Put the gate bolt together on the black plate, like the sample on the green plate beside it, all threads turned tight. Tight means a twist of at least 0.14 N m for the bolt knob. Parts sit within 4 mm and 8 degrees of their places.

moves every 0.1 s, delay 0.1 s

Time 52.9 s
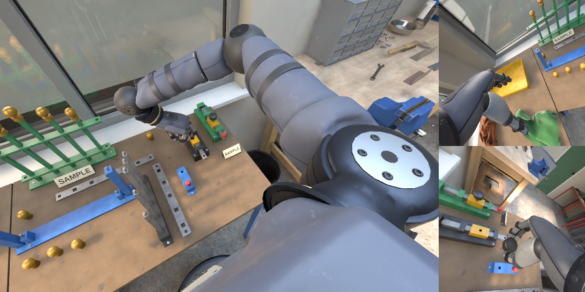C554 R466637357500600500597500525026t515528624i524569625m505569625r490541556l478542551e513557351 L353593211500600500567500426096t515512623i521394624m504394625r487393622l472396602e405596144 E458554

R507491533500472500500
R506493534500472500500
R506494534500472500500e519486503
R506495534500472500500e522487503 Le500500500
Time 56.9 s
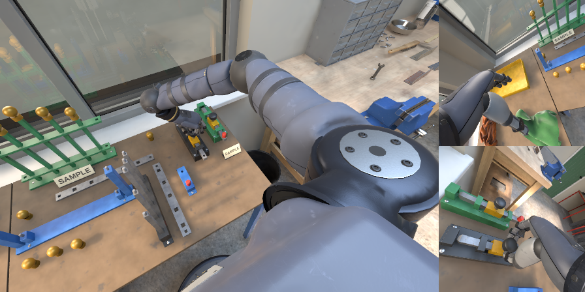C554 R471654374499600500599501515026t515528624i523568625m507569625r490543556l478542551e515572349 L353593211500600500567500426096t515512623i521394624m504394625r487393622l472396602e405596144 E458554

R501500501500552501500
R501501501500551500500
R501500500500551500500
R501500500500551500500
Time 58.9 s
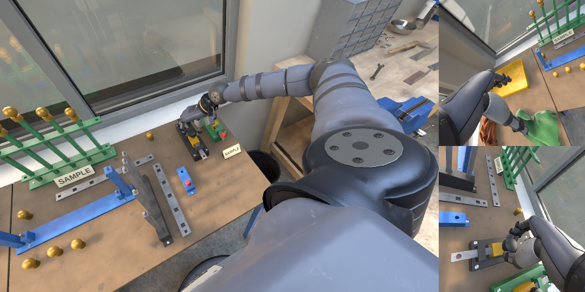C554 R472655374500600500401500513026t515528624i523568625m507568625r490543556l478542551e563573347 L353593211500600500567500426096t515512623i521394624m504394625r487393622l472396602e405596144 E458554

hold
Rt501512497i499494499m500494498
R499500501500499500500t500501500i500499500m500499500
Rt500499500i500501500m500501500
R500500500500498500500t500498500i500503500m500503500
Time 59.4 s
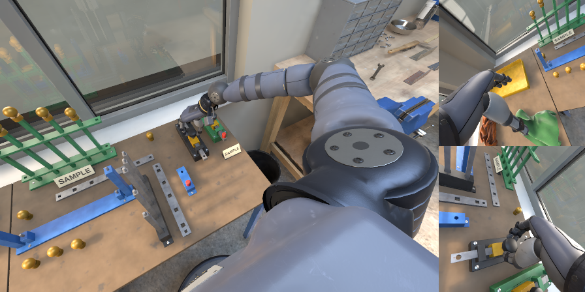C554 R472655375500600500401500513027t515526624i524569625m507569625r490543556l478542551e563573347 L353593211500600500567500426096t515512623i521394624m504394625r487393622l472396602e405596144 E458554

R500500500500489500500t500498500i500504500m500504500
R500501500500479500500t500494500i500506500m500506500r500499502l500499501
R501501500500469500500t500494500i500503500m500503500r500498504l500499504
R500500500500460500500m500502500r501497505l501498506
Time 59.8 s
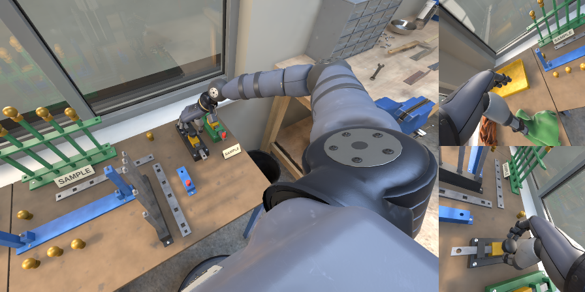C554 R472655375500600500400500497035t515523625i524573626m507573625r490543556l478541551e561575347 L353593211500600500567500426096t515512623i521394624m504394625r487393622l472396602e405596144 E458554

R500500500500454500500t500499500r500499506l500500504
R499500500500451500500l500500503
R499500500500449500500r500500504l500500502
R500500500500447500500r500500502
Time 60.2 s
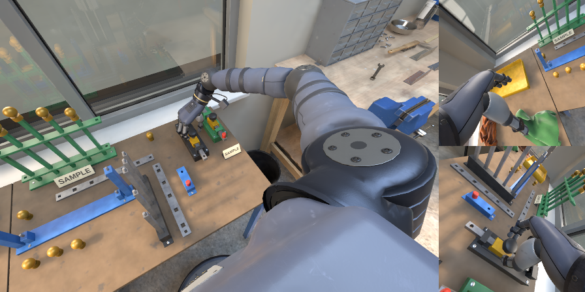C554 R471655375500600500423500436041t515519625i524574625m507575625r490540563l478540556e547580349 L353593211500600500567500426096t515512623i521394624m504394625r487393622l472396602e405596144 E458554

R501500500501447499500r500500502l501500501
R500500500501448499500l501500501
R500500501501448499500
R501499501501448499500
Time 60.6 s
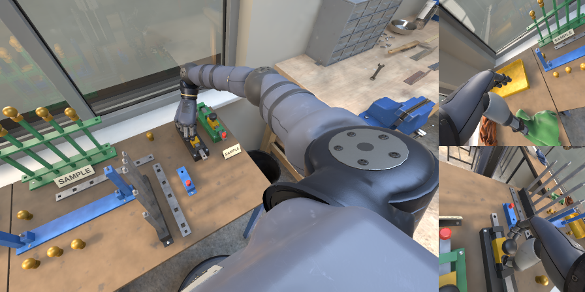C554 R471655374499600499492499400041t515519625i524574625m507575625r490540565l479540558e522581348 L353593211500600500567500426096t515512623i521394624m504394625r487393622l472396602e405596144 E458554

R501499501502448499500l500499501
R501500501502447499500
R501500501501447499500
R501500501501448499500
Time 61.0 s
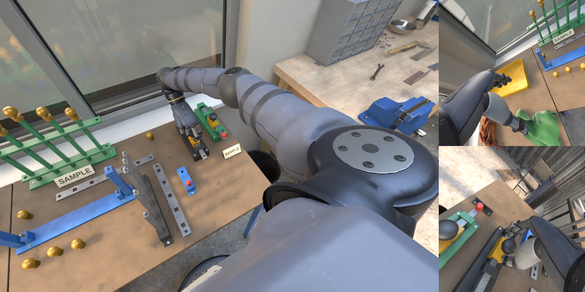C554 R472655374499600499565500424041t515519625i524574625m507575625r490540566l479539559e508579345 L353594211500600500567500426096t515512623i521394624m504394625r487393622l472396602e405596144 E458554

R501500501501448500500
R501500501500449500500
R500500500500449500500
R500500500500449500500
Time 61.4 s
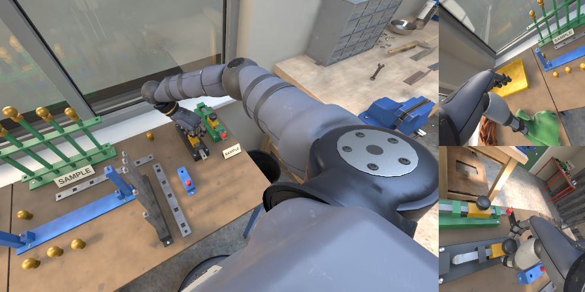C554 R472655375500600500600500493041t515519625i524574625m507575625r490540566l478539559e512574348 L353594211500600500567500426096t515512623i521394624m504394625r487393622l472396602e405596144 E458554

R500500500500449500500
R500500500500449500500
R500500499500449500500e531488507
R500500499500448500500
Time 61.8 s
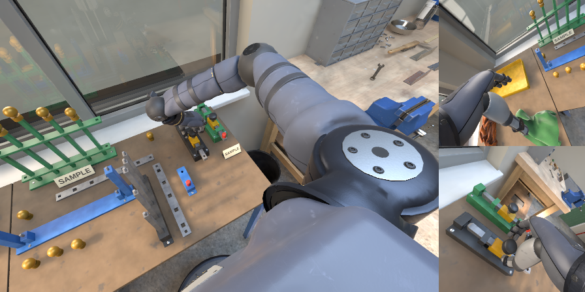C554 R472655375500600500575500566041t515519625i524574625m507575625r490540566l478539559e522567352 L353594211500600500567500426096t515512623i521394624m504394625r487393622l472396602e405596144 E458554

R500499500500448501500
R500500500500449501500
R500500500500456501500
R500500499500466500500
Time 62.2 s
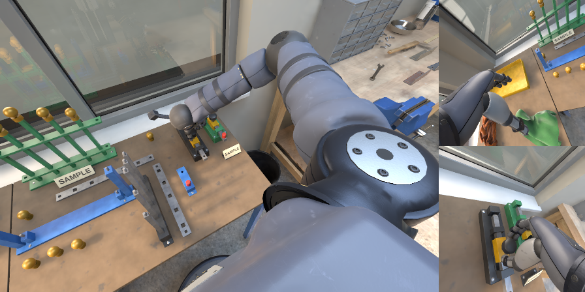C554 R471655375500600500506500600041t515519625i524574625m507575625r490540566l478539559e537562354 L353594211500600500567500426096t515512623i521394624m504394625r487393622l472396602e405596144 E458554

R500499500501480500500
R500500500500492501500
hold
hold
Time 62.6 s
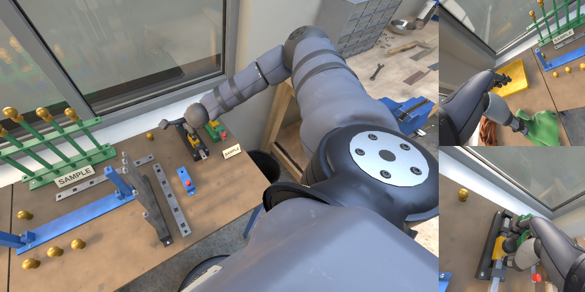C554 R471655374500600500471500596041t515519625i524574625m507575625r490540566l478539559e545560354 L353594211500600500567500426096t515512623i521394624m504394625r487393622l472396602e405596144 E458554

Rt500501500i500499500
R501500501t500510500i500490500m500491500
Rt500504500i500498500m499499500
Rt500511498i500495499m499495499r500500498l501500499
Rt499500500i500499500m500495500r500500501l501500500
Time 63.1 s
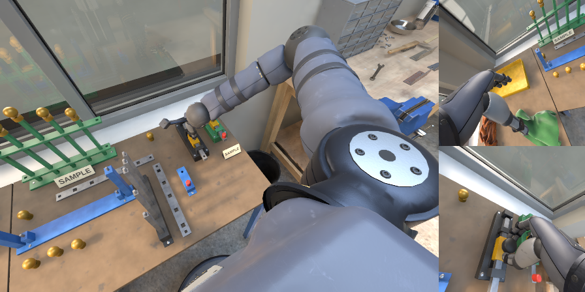C554 R472655375500600500472500596030t515524625i524569626m507570625r490540566l478539559e545560353 L353594211500600500567500426096t515512623i521394624m504394625r487393622l472396602e405596144 E458554

Rt500499500i500499500m500496500r500500501
Rt500501500m500501500r500500501l500500501
Rt501512497i499495498m500498498r500500498l500500499
Rt501518495i499493498m500495498r500500497l500500497
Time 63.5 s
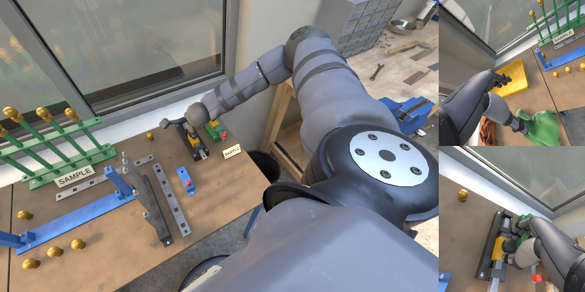C554 R472655375500600500472500596030t515524625i524569625m506569625r490540566l479539560e545560353 L353594211500600500567500426096t515512623i521394624m504394625r487393622l472396602e405596144 E458554

R500500500500507500500m500494498r500500497l501500497
R500499500500518500500i499492498m500493498r500500497l501501497
R499499501500531499500t502514496r500500497e476506501
R499500501500543499500r500500497l500500498
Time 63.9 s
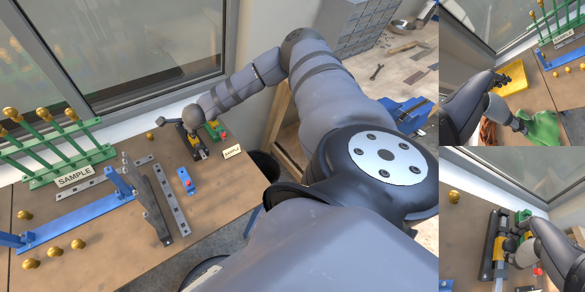C554 R472655374499600499490501600026t514527624i524569625m506568625r490540562l479540556e543561354 L353594211500600500567500426096t515512623i521394624m504394625r487393622l472396602e405596144 E458554

R500500501500550500500t503516496r500500497l500500498
R500500500500552500500t503519495i499491498m500493498l500500498e463513496
R500500500500552499500t503521494i499490498m499491497r500501497l500501498
R500500500500552499500l500501498
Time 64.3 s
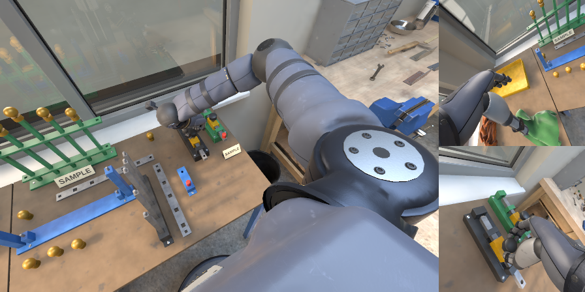C554 R472655375499600500561501580026t514527624i524568625m506568625r490540559l479540553e528566353 L353594211500600500567500426096t515512623i521394624m504394625r487393622l472396602e405596144 E458554

R501500500500552499500
R501500500500552500500t504521493i498489497m500491497r500501499l500501499
R501500500500551500500
R501500500499551500500
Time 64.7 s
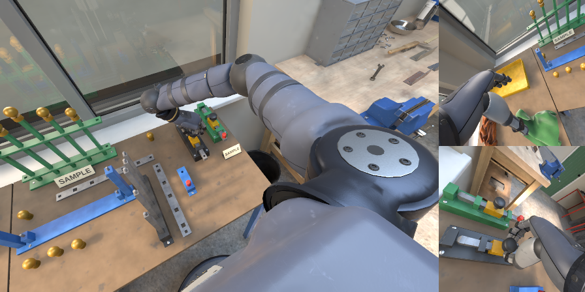C554 R472655375500600500599500512025t515527624i524568625m506567624r490541557l478541552e516573349 L353594211500600500567500426096t515512623i521394624m504394625r487393622l472396602e405596144 E458554

R501500500500552500500m500492497r499501499
R501500501500552500500
R501500501500551500500
R502500501500551500500
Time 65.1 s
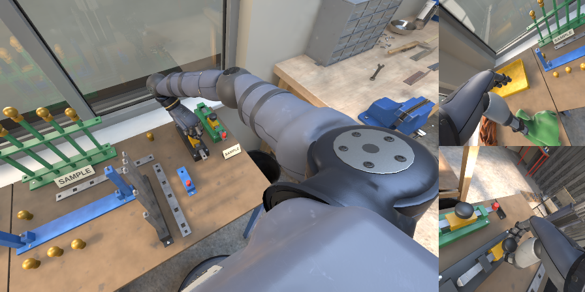C554 R471655374500600500579500438025t515527624i524568625m506567624r490542556l478541551e508579345 L353594211500600500567500426096t515512623i521394624m504394625r487393622l472396602e405596144 E458554

R502500500500551500500
R502500500501551500500
R501500501501552500500
R501500501500552501500
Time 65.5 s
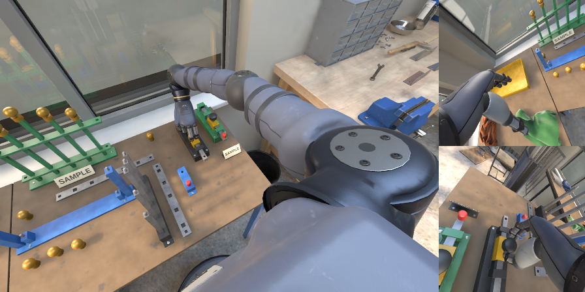C554 R472655374501600500512500401025t515527624i524568625m506567624r490542556l478541551e513581346 L353594211500600500567500426096t515512623i521394624m504394625r487393622l472396602e405596144 E458554

R501500501500552501500
R501500501501552500500
R500500500501551500500
R500500500501551501500
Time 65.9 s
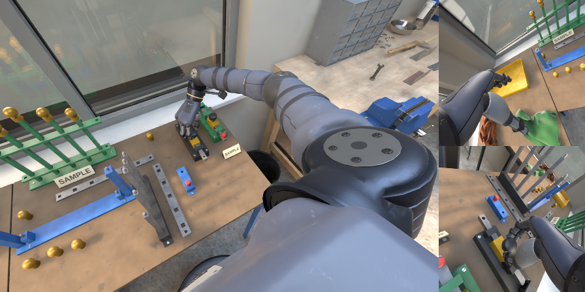C554 R472656375501600499438500422025t516528624i524568625m506567624r490542556l478541551e536584349 L353594211500600500567500426096t515512623i521394624m504394625r487393622l472396602e405596144 E458554

R500500500501549501500
R500500500501545501500t501521494r500501499e540486496
R500500500501541500500
R500500499500534500500
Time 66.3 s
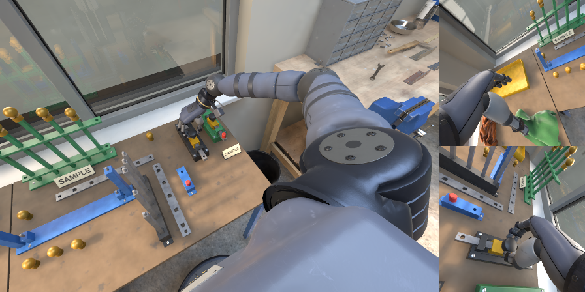C554 R472655375501600500402501482025t515527624i524568625m506567624r490543556l478541551e557580347 L353593211500600500567500426096t515512623i521394624m504394625r487393622l472396602e405596144 E458554

R499500500500526501500
R499500500500515501500
hold
hold
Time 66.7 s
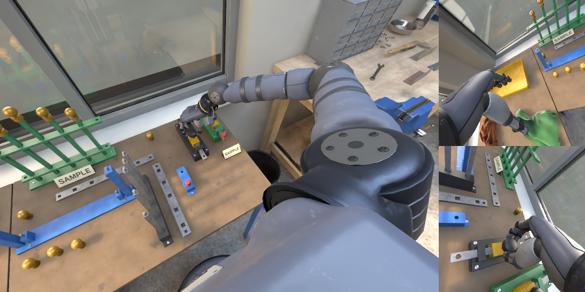C554 R472655375500600500401500513025t514527624i524568625m506567624r490543556l478541551e563576346 L353593211500600500567500426096t515512623i521394624m504394625r487393622l472396602e405596144 E458554

Rt503520494m500493498
Rt501510498i499495499m500496499
Rt500499500i500501500m500500499
R500500500500499500500t500498500i500502500m500502500
R500500500500497500500t500498500i500503500m500503500
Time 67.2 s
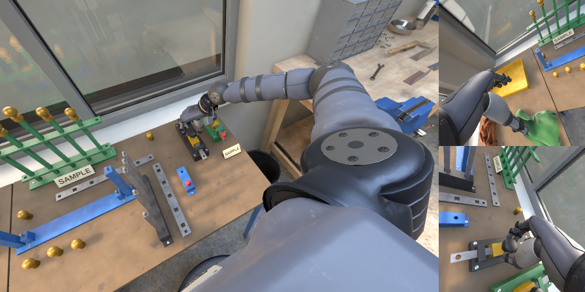C554 R472655375500600500401500513028t514525624i524569625m506568624r490543556l478541551e563576346 L353593211500600500567500426096t515512623i521394624m504394625r487393622l472396602e405596144 E458554

R500500500500489500500t500497500i500504500m500504500
R500500500500479500500t500494500i500505500m500505500r500498502l500499502
R500500500500469500500t501495500i500503500r500499504l501497503
R500500500500461500500m501502501r500497505l501498505
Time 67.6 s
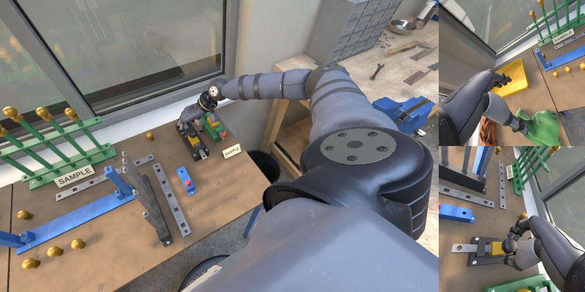C554 R472655375500600500400500490038t514521624i524574625m506573624r490542557l478541552e561577347 L353593211500600500567500426096t515512623i521394624m504394625r487393622l472396602e405596144 E458554

R500500500500455500500r500499506l500499503
R499500500500450500500r500500504l500500502
R499500500500448500500r500500504l500500502
R500500500500448500500m500501500r500500502
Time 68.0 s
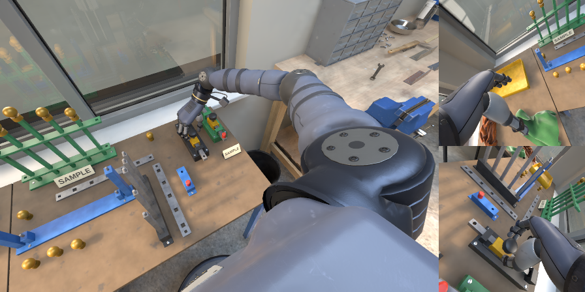C554 R471655374499600500430499428040t515519624i524574625m507574625r490541563l478539556e547582348 L353593211500600500567500426096t515512623i521394624m504394625r487393622l472396602e405596144 E458554

R500500500501448499500r500500502l501500502
R500500500501447499500l501500502
R501500501501447499500r500500501
R501500501501448499500
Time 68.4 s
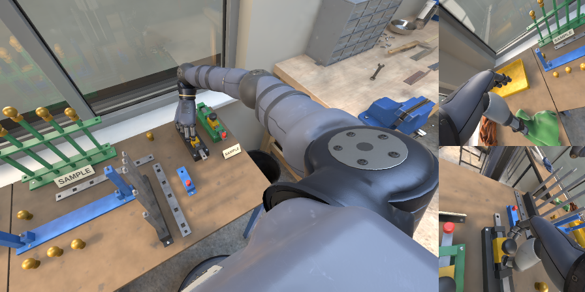C554 R471655374499600499502499400041t515519624i524574625m507575625r490541566l479539559e521582348 L353594211500600500567500426096t515512623i521394624m504394625r487393622l472396602e405596144 E458554

R501499501502448499500
R501499501502448499500
R501500501501448499500
R501500501501448499500
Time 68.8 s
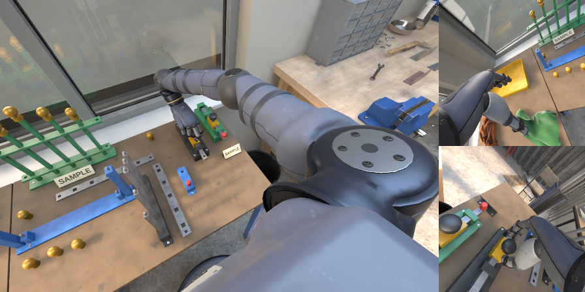C554 R472655374499600500572500431041t515519624i524574625m507575625r490540566l479539559e508580345 L353594211500600500567500426096t515512623i521394624m504394625r487393622l472396602e405596144 E458554

R500500501501448500500
R500500501500448500500
R501500500500449499500
R500500500500449500500
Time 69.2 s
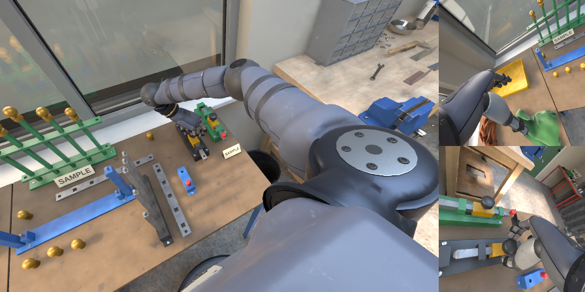C554 R472655375500600500600500503041t515519624i524574625m507575625r490540566l479539559e512575348 L353594211500600500567500426096t515512623i521394624m504394625r487393622l472396602e405596144 E458554

R500500500500449500500
R500500499500449500500
R500500499500449500500e533489507
R500500499500449500500
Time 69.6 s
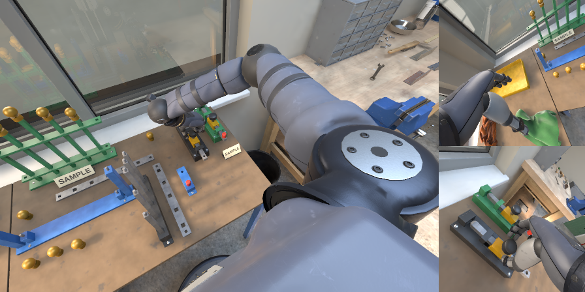C554 R472655375500600500568500573041t515519624i524574625m507575625r490540566l479539559e523569352 L353594211500600500567500426096t515512623i521394624m504394625r487393622l472396602e405596144 E458554

R500500500500448501500
R500500500500448501500
R501500500500456500500
R501500500500467500500
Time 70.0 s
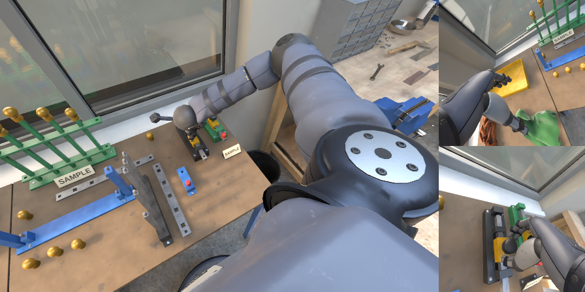C554 R472656374500600500497500600041t515519624i524574625m507575625r490540566l479539559e538564354 L353594211500600500567500426096t515512623i521394624m504394625r487393622l472396602e405596144 E458554

R500499500500479501500
hold
R500500500500499500500
hold
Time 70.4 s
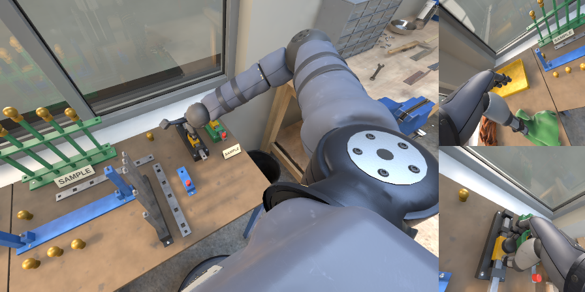C554 R472655374500600500471500596041t515519624i524574625m507575625r490540566l479539559e546562353 L353594211500600500567500426096t515512623i521394624m504394625r487393622l472396602e405596144 E458554

R500500501t500501500m500499500
Rt500509500i500491500m500491500
Rt500503500i500499500m500498500
Rt501511498i499495499m500495498r500500498l500500499
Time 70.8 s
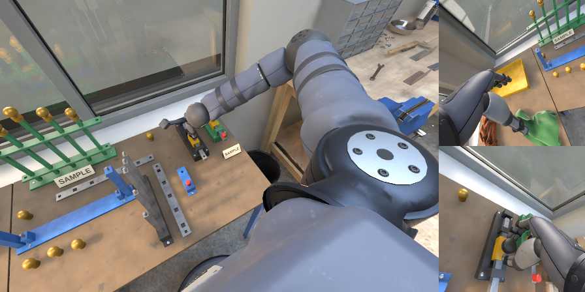C554 R472655375500600500472500596032t515523624i524570625m507571626r490540566l479539559e546562353 L353594211500600500567500426096t515512623i521394624m504394625r487393622l472396602e405596144 E458554

Rt500504500i500495500m500495500r500499500l500500501
Rt500499500i500496500m500496500r500500501l500500501
Rt500501500i500501500m500501500r500500501
Rt501511497i499498499m499498498r500501498l500501498
